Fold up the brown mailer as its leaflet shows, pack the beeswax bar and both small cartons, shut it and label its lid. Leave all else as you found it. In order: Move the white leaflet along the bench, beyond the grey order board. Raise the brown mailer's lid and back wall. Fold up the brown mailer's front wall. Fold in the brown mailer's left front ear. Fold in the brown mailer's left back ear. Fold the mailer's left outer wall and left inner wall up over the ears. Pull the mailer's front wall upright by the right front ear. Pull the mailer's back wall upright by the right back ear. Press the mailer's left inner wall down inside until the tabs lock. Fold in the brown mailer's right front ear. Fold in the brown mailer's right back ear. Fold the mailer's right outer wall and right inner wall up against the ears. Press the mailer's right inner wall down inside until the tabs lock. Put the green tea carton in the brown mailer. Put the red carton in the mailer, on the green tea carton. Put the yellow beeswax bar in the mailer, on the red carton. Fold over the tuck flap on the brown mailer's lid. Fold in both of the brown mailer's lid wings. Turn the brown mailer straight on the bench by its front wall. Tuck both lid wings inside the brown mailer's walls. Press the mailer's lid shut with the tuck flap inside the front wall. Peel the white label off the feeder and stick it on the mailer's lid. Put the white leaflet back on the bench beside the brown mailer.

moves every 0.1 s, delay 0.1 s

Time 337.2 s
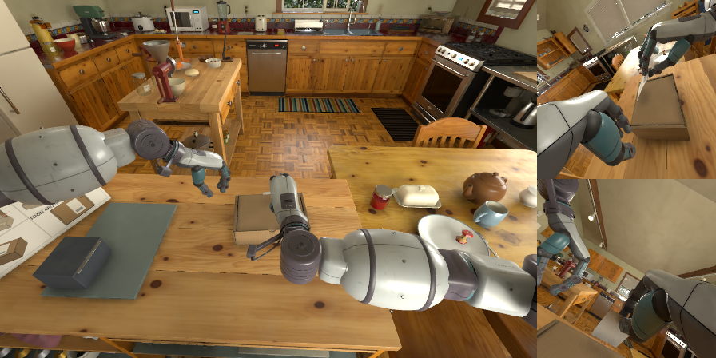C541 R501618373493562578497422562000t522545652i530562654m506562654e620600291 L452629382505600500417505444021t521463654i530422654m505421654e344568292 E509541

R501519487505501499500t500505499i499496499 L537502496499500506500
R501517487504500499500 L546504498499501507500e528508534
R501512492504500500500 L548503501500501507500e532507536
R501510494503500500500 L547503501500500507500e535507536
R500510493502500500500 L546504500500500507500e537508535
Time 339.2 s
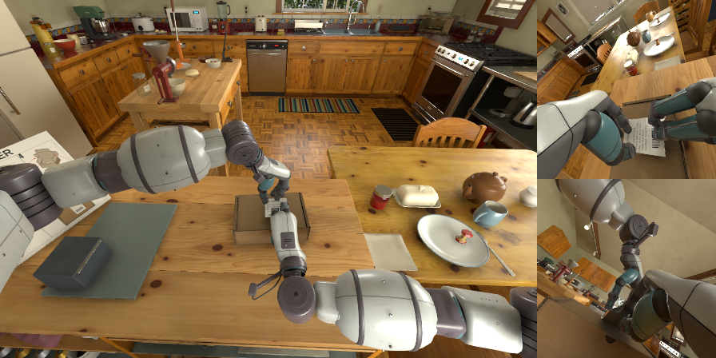C541 R502635364495550586497414550000t522545652i529562654m506561654e618612283 L497636382487599499418488445021t521463654i530422654m505421654e377578324 E509541

L500502500
L500509498
L501515496
L501517495
L500515496
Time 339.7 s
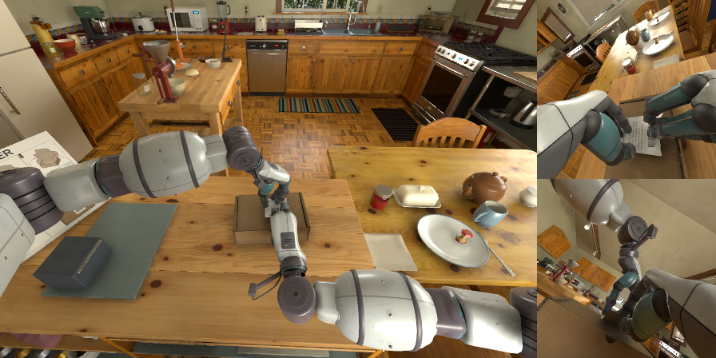C541 R502635364495551586497414550000t522545652i529562654m506561654e618612283 L497640381487599499418488445021t521463654i530422654m505421654e377580323 E509541

L499517495
L499518495t500499499
Rt501508497i500495498 L498517495
R500499501t501509497i500494498 L498515496i501497502
Rt501510497i500493497m500497499 Li501494502
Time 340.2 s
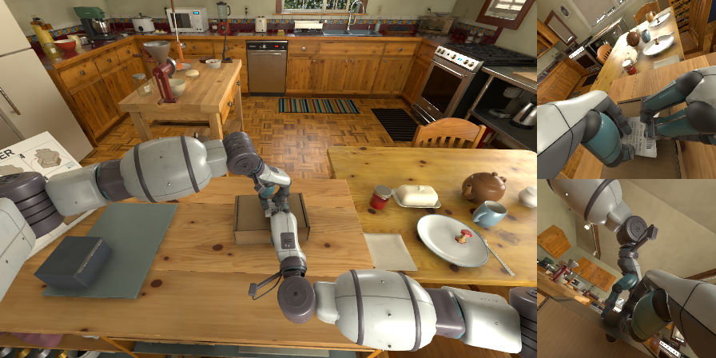C541 R502636365495551586497414550000t522544653i529562654m506561654e618613283 L498642381489599500418490444020t520464653i529425653m505422654e377582323 E509541

L497514496t502495499i501496501
L497513496t502492499i501499501m501501500
Lt502491498i501501500m501502499
Lt501492498
Lt501497499
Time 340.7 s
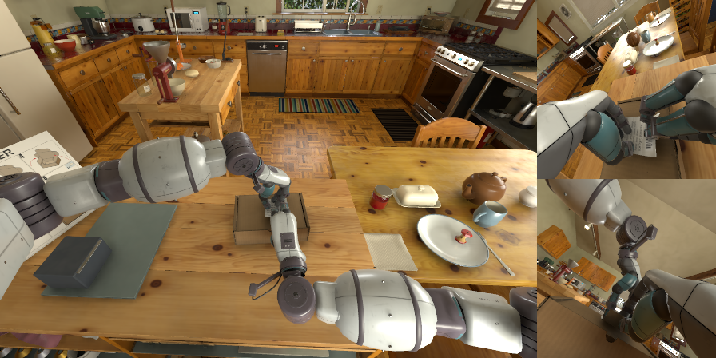C541 R502635364495551586497414551000t522545652i529561654m506560654e618613283 L498642380489599500418491444012t522456652i529424653m506423653e376582322 E509541

Li500500501
hold
R500499501t500506499i500496499m500499500 Lt500502501m500500501
R500497501t500501500i500499500 Li501499501
R500496501t500499500i500501500m500501500 Lt500503501
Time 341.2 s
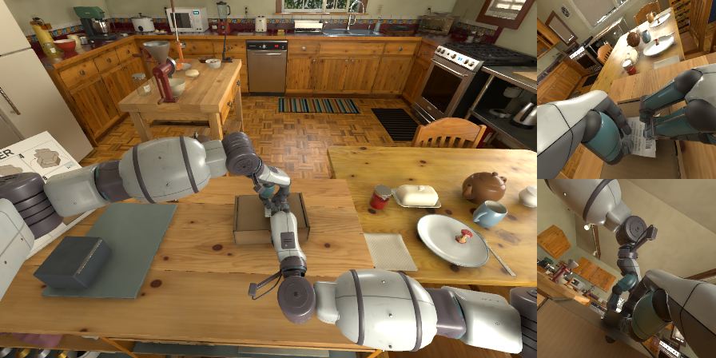C541 R502635364495551586497414550000t522545653i530562654m506561655e618613283 L498642380489599500418491444009t522454651i529425652m506423654e376582322 E509541

R500495501 L497514497t500504501
R500494501t500500499i500501500m500502500 Lt500505501i501498501m500499500
R500494500t500500499i500502500m500502500 Lt499506502i501497502
R500495499t499498499i500505500m500504500
R500496497t499495499i500513501m500511500
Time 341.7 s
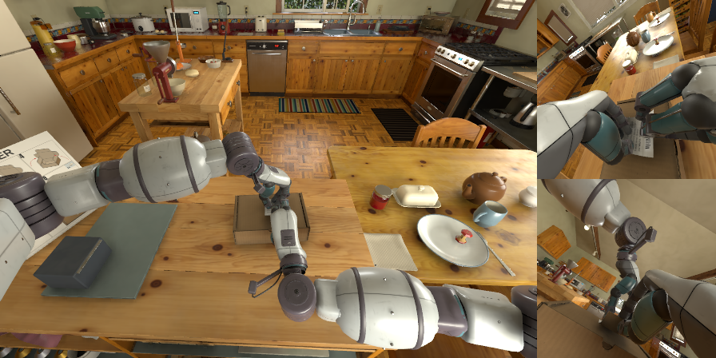C541 R502633365495551586497414550004t523539653i530563654m506562654e619612283 L498642380489599500418490444010t522454651i529425653m506423654e377582322 E509541

R500497495t498495499i500512501m500513500
R501498493t498497499i500509501m500511500
R501499493 L497514498t500506501
R500501501t497502499
R499500503t497504499
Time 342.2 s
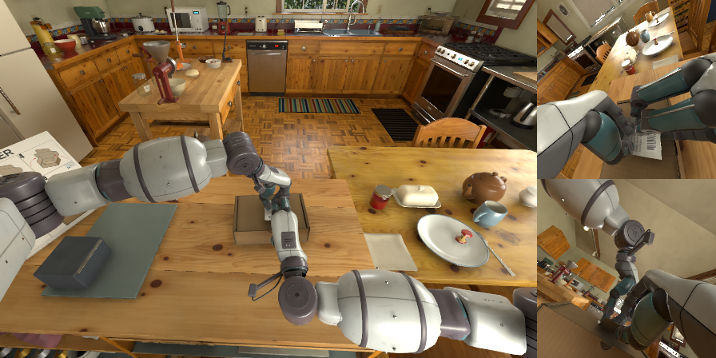C541 R502632363495550586498413550027t523529653i530576655m506577654e619612282 L498642380488599499418490444011t521456652i530427653m506423654e377582323 E509541

R500499502
Rt498503500
Rt498504500
hold
Rt499503499 Lt500502501
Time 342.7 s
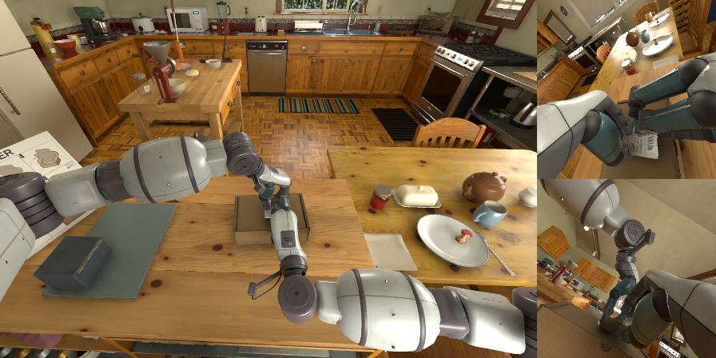C541 R502632364495550586498414550023t521533653i530577655m506577654e619612283 L498642380489599499417490444013t521459652i530427652m506424653e377582323 E509541

R500500501496500499500 Lt500501501
R500500502492500499500 L497514499
R500500502490500500500 Lt500502500
R500501500489500500500
R500501499491500499500
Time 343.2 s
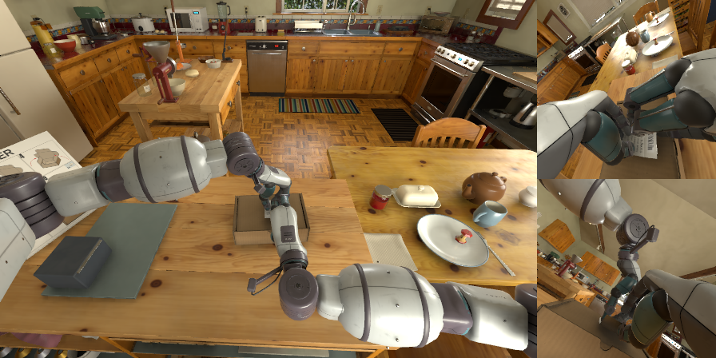C541 R502633364495559581497419559022t521534653i530577655m506577654e619611284 L498642380488599499418490444013t521459652i530427652m506424653e377582323 E509541

R500500498493500499500t500502500
R501500497495500500500 Lt500501501i500495502
R501500496496500500500 Lt500500501i500496502
R500499495496500500500t499501500
R500500496495500500500t500499500e502494503 Li500495502
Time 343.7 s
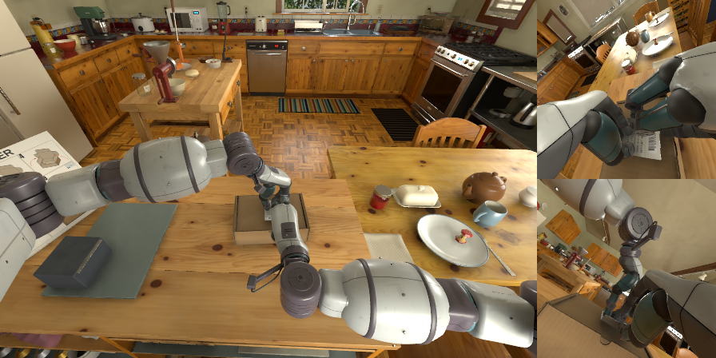C541 R503633362496566575496425566021t521535653i530577655m506577654e620609284 L498642380488599499417490444013t521459653i530428652m506424653e377582323 E509541

R499501499t500500501
L497515499t500503500i500493502m499497501
Rt501502500 Li500492503m499497502
Rt501503500 Lt500503500i500491503m499496502
Li501490504
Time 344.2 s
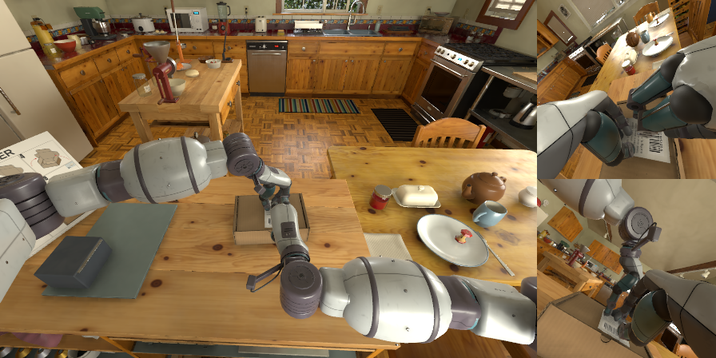C541 R502633361496570572496428569021t521536654i530577655m506577654e620608285 L498642380489599500417491444014t521461653i529428652m506424653e377582323 E509541

Rt500502500 Li501489504m500495502
Li501488504m500495503
R500502503 Li501486505m500495503
Li501485505
R500501503 Li501484505m500495503
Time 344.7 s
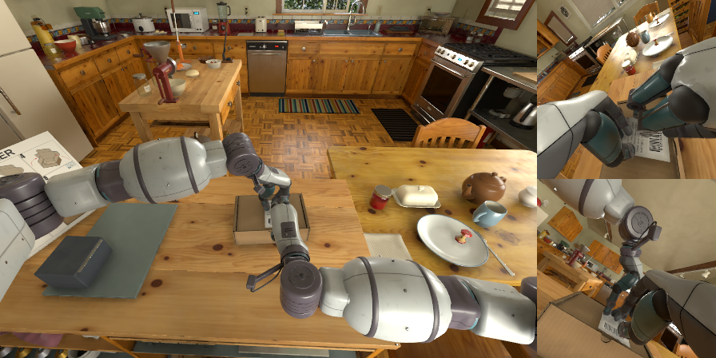C541 R503633361496570572496428569018t521538653i530577655m506577654e621608285 L498642380489599500417491444017t521462653i530427653m506423654e377582323 E509541

Li501483504
L498515500i501482504m499495502
R503498500 L498513500i501481504
R509490493 L498509500i501480504
R518483490500499500500 L499506495i501480504
R530480496501497500500 L501504483i500480503
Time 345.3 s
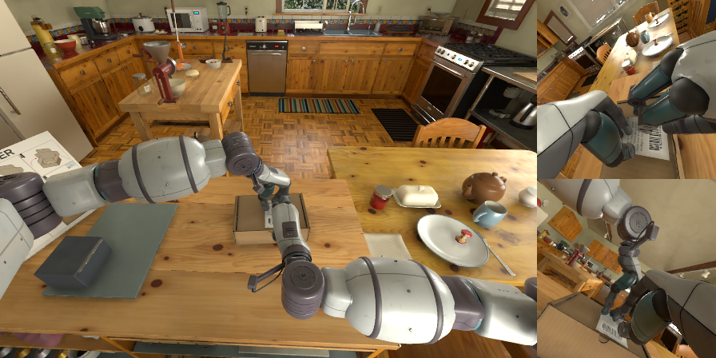C541 R504631359496570572496428569018t521538653i530577655m506577654e622607284 L497641379489599499417490445019t521462653i530425654m505420655e376582322 E509541

R540479504502496501500 L503507475
R546478509503495501500e544463471 L502515479i501489501m501503498
R548479511504495501500e543461467 L500520488i501496500m501504498
R548481513503495501500 L499521493i502500500
R549481513503495501500 L499517494i502502501
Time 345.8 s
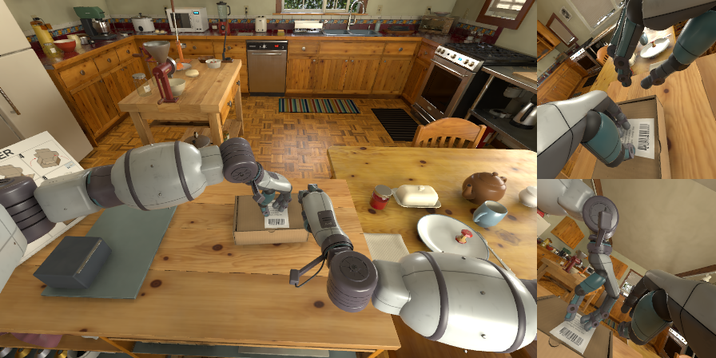C541 R523619361490566574492425566018t521538653i530577655m506577654e642591271 L498641372490599501418492444027t521462653i528410656m506420655e374583320 E509541

R550483512503494501500 L499510494i502503501
R551484511504494501500 L500506488i503506500
R551484511504495501500 L501506476i503509499
R551484509503495501500 L500509472498501504500i502510499e499500499
R551484509503495501500 L499515481i501509499
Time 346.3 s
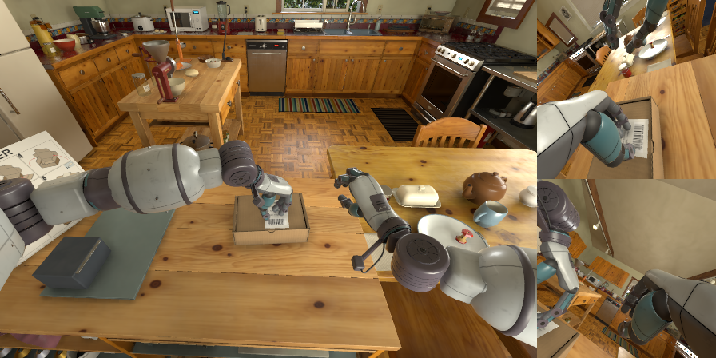C541 R546611365483562577487422561018t521538653i530577655m506577654e658575248 L498640368489599500418491444025t521462653i530413656m506421654e373583319 E509541

R551486509503495501500 L498518492i501506499
R551488510503495501500 L498518497
R543490509503495501500 L497514498i500502500
R524495506 L497504497
L494493497498500503500
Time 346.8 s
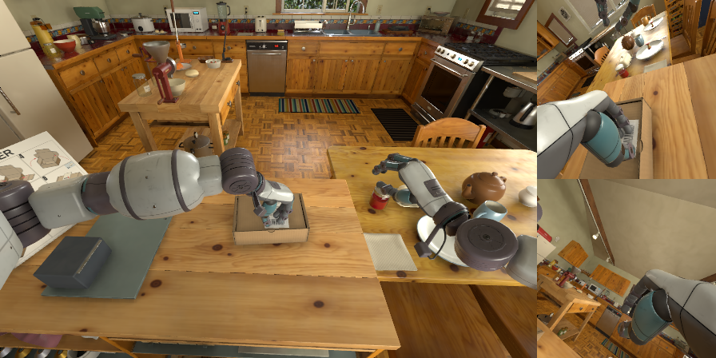C541 R572602371475557578483418555018t521538653i530577655m506577654e664564230 L499642364489599501418491444019t521462653i530424654m506421654e372584319 E509541

L488480500499499501500
L479470504500497498500i500499500
L465475505500494496500i500498500
L454481505499492494500e459481468
L450484506499491493500e456480463
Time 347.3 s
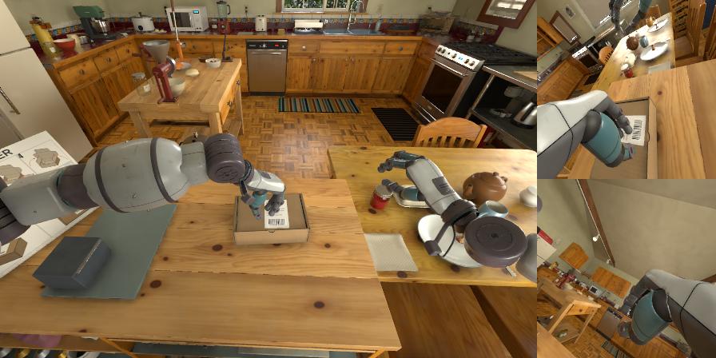C541 R576601371474556578482417553018t521538653i530577655m506577654e664564228 L490632363491600499420492440020t521462653i530423655m506421654e364578314 E509541

L450484508500491493500i499499500e459480461
L450486507500492493500e463482460
L450484507500492493500e464479458
L450485506499491493500
L451484507500491493500
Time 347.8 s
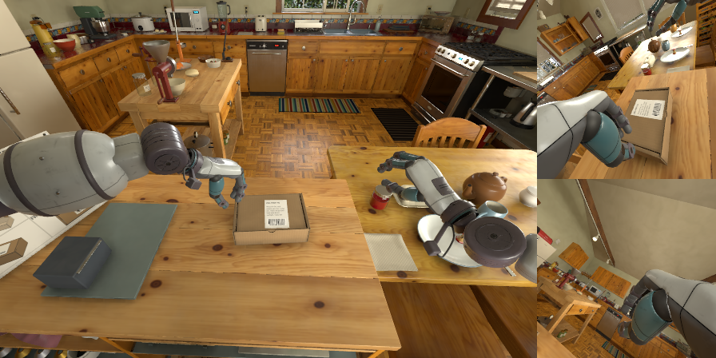C541 R576601371474556578482417553018t521538653i530577655m506577654e665564229 L464623367504600499430502429020t521462653i529422655m506421654e344568293 E509541

L451484507500491493500
L458487506500493494500
L476493504500496497500
hold
hold
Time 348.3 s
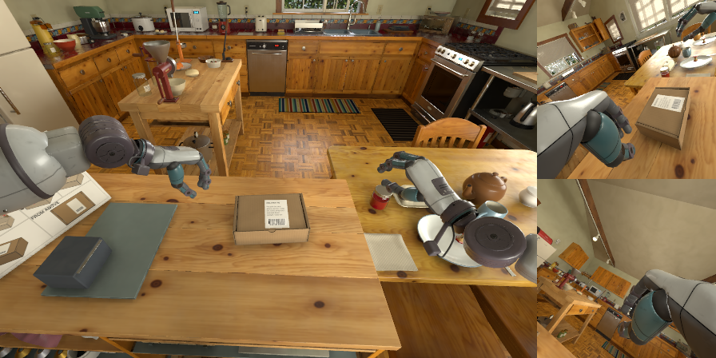C541 R576601371474556578482417553018t521538653i530577655m506577654e665564229 L444615370515599501441509420020t521462653i529422655m506421654e332558275 E509541

hold
hold
hold
R499499498 L499501499
R499499498 L499501499
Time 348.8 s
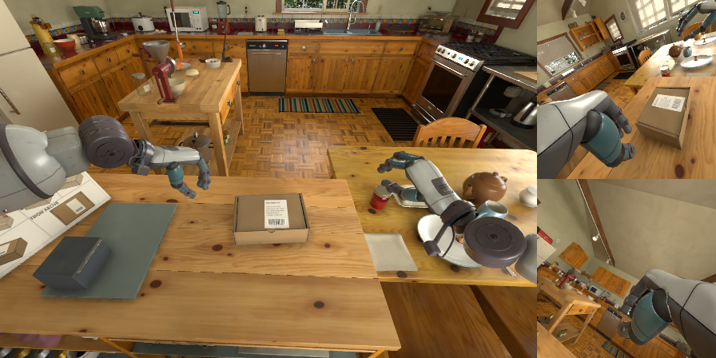C541 R576601371474556578482417553018t521538653i530577655m506577654e664564229 L443615370515599500441509420020t521462653i529422655m506421654e332558275 E509541

hold
hold
L478492501497493497500t500501500i500499500m500499500
L456484502495487494500t500505500i500495500m500495500
L444479503494484492500t500507500i500493500m500493500
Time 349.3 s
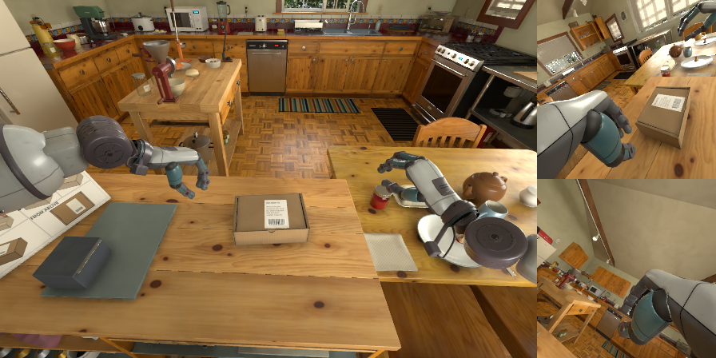C541 R575601370474556578482417554018t521538653i530577655m506577654e664564228 L440614369516599499444508418021t521462653i529421655m506421654e331557272 E509541

L445481502493484492500
L445481503493483492500
L447481503494483493500
L447482503494484493500
L447482503494484493500
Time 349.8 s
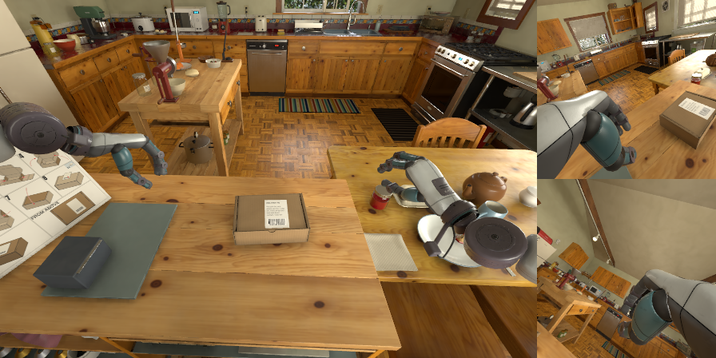C541 R576601370474556578482417553018t521538653i530577655m506577654e665564228 L412604371531595495472504404034t521469653i529415655m506414654e325544253 E509541

L446481503493484493500e496487474
L446481502493484493500e497490476
L446481502494484493500
L446481502494484493500
L447482502494484493500
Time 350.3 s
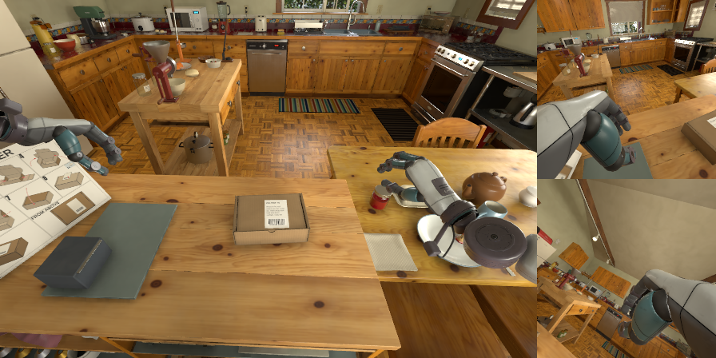C541 R576601371474556578482417553018t521538653i530577655m506577654e665564229 L385594372545589496501495400034t521469653i529414655m506414655e323537239 E509541

L447481503494484493500
L447482502494484493500
L447483502493484493500
L446486502493484493500
L445490502494484493500e500501497
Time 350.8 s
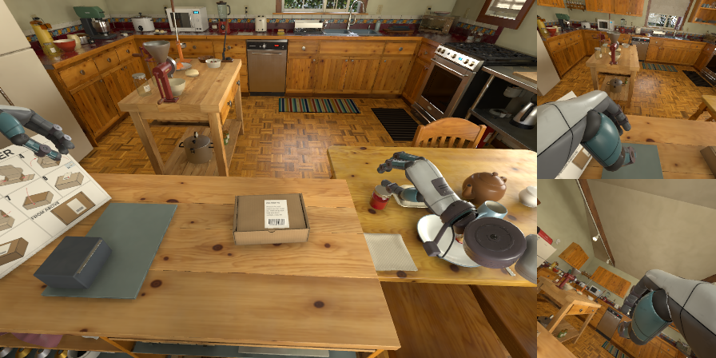C541 R576601371474556578482417553018t521538653i530577655m506577654e665564229 L357584373557582501528482406034t521469653i529414655m506414655e323533233 E509541

L444494502494483493500
L444497502494483493500
L444498502494484493500
L444499502494484494500
L444499502493484494500
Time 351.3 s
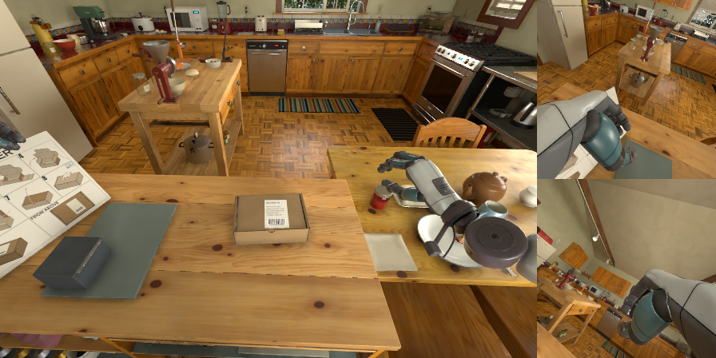C541 R576601370474556578482417553018t521538653i530577655m506577654e665564228 L328579374566574511551466421034t521469653i529414655m506414655e323533233 E509541

L444500501493484493500
L445501502494484493500
L445501502494484494500
L445505502493484494500
L446509502493483494500
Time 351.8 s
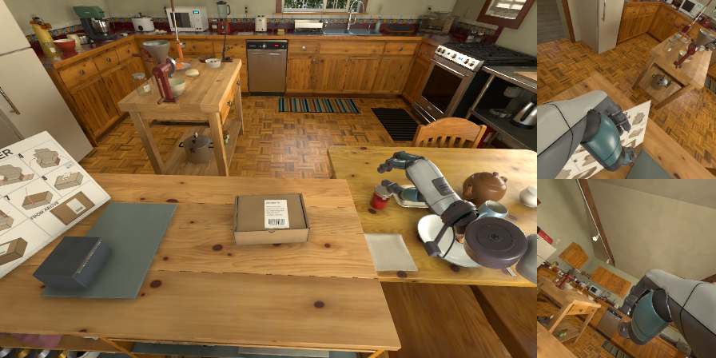C541 R576601370474556578482417554018t521538653i530577655m506577654e665564228 L298579375571567523565450443034t521469653i529414655m506414655e323537241 E509541

L447515502494483494500
L451517502494485494500
L470513501496491496500
L490506502498496499500
hold
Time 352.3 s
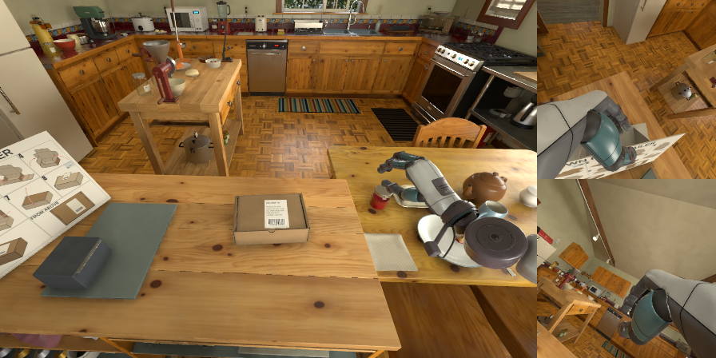C541 R576601370474557578482418554018t521538653i530577655m506577654e665564228 L274585375571561535570437466034t521469653i529414655m506414655e326545257 E509541

hold
hold
hold
hold
L500501501
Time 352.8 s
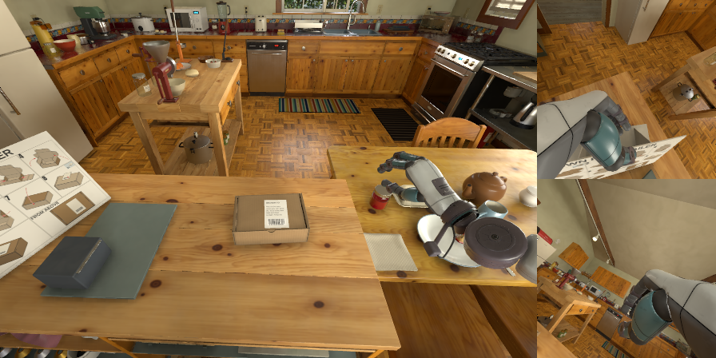C541 R575601370474556578482417554018t521538653i530577655m506577654e664564229 L274584376570562535571438468034t521469653i529414655m506414655e325545257 E509541

hold
hold
hold
hold
L505510498t500497500i500504500m500504500
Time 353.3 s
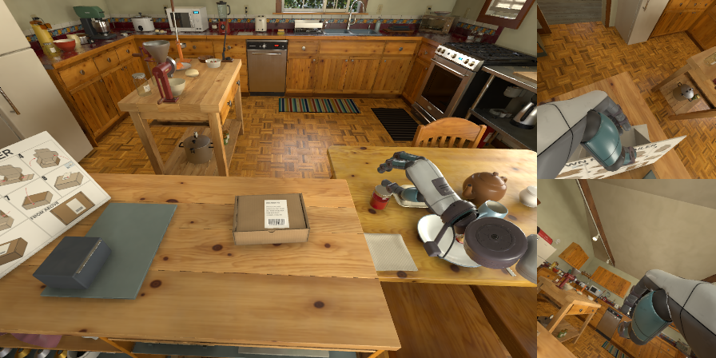C541 R575601370474556578482417554018t521538653i530577655m506577654e664564228 L274585376570562535571438467034t521469653i529414655m506414655e326545257 E509541

L511520495t500495500i500506500m500505500
L513525492i500506500m500505500
L513524491t500496500i500506500m500505500
L514524492t500497500i500506500m500505500
L513523493t500497500i500506500m500505500
